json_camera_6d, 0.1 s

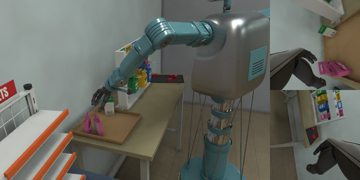R 637 -231 1834, -3 57 82, -100 2 -4, 24, tips 15 20 124, 15 74 126, 6 43 74. L -191 83 1151, -44 89 12, 48 34 -81, 67, tips 15 -6 125, 24 -88 126, 7 -88 126. Base. Camera 703, -4 -91 -40
{"right": {"position": [0.637, -0.231, 1.834], "rotation": [0.038, 0.820, -0.571, -0.999, 0.017, -0.043], "gripper": 0.024, "thumb": [0.015, 0.020, 0.124], "index": [0.015, 0.074, 0.126], "middle": [0.006, 0.043, 0.074]}, "left": {"position": [-0.191, 0.083, 1.151], "rotation": [0.763, 0.294, 0.576, 0.479, 0.343, -0.808], "gripper": 0.067, "thumb": [0.015, -0.006, 0.125], "index": [0.024, -0.088, 0.126], "middle": [0.007, -0.088, 0.126]}, "base": [0.000, 0.000, 0.000]}

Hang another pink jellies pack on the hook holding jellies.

{"right": {"position": [0.637, -0.231, 1.834], "rotation": [0.038, 0.820, -0.572, -0.999, 0.017, -0.043], "gripper": 0.024, "thumb": [0.016, 0.019, 0.124], "index": [0.015, 0.074, 0.126], "middle": [0.006, 0.043, 0.074]}, "left": {"position": [-0.192, 0.086, 1.151], "rotation": [0.750, 0.277, 0.600, 0.509, 0.336, -0.792], "gripper": 0.067, "thumb": [0.015, -0.006, 0.125], "index": [0.024, -0.088, 0.126], "middle": [0.007, -0.089, 0.126]}, "base": [0.000, 0.000, 0.000]}
